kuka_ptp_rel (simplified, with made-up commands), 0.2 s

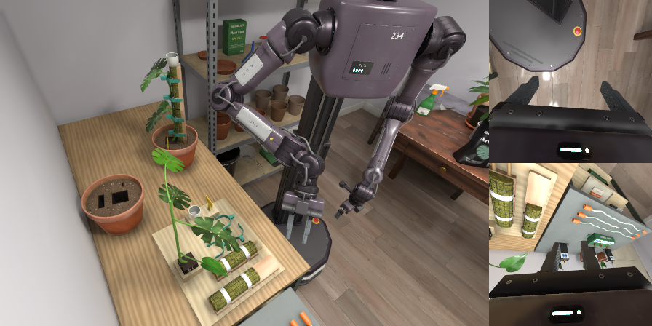R joints -3 44 -33 115 -3 -67 78, 477 -235 1006, 58 -16 -80, 42 90 12, 35. L joints -16 10 -29 61 -7 -57 64, 141 168 666, -26 9 -96, -44 88 20, 110. Torso joints 939. Base. Camera 870 -473 1665, -72 12 -68, 9 99 8

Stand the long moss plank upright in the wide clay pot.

R: PTP_REL {A1 -4.21, A2 -4.59, A3 2.04, A4 -1.60, A5 6.04, A6 -4.54, A7 -2.02}
L: PTP_REL {A1 0.09, A2 -0.05, A3 0.00, A4 -0.19, A5 -0.01, A6 0.07, A7 -0.02}
